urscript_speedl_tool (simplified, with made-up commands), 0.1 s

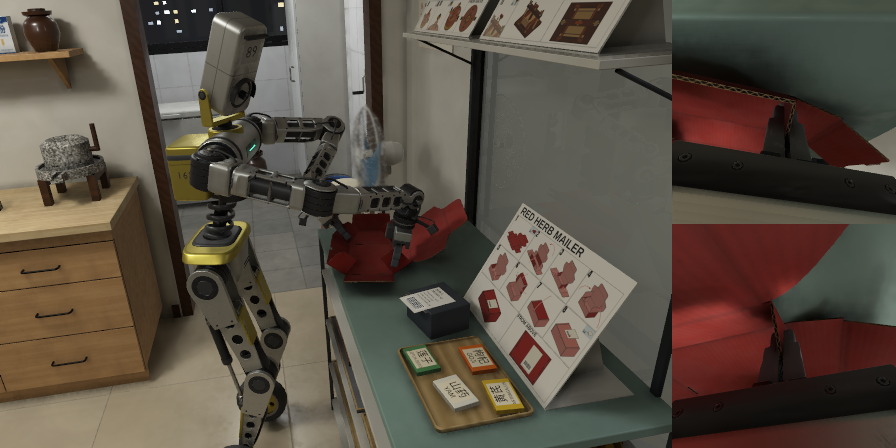R 135 709 1365, -22 98 2, -9 0 -100, 2. L -3 717 1591, 59 81 -5, 8 0 100, 2. Base. Camera 754, -2 39 92, 100 6 0

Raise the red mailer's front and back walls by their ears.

right: speedl(in_tool([-0.022, 0.000, -0.001, 0.04, 0.54, -0.04]), a=5)
right: rq_move(255)
left: speedl(in_tool([-0.019, -0.007, 0.016, 0.03, 0.75, 0.03]), a=5)
left: rq_move(255)
set_base([0.000, 0.000, 0.00])
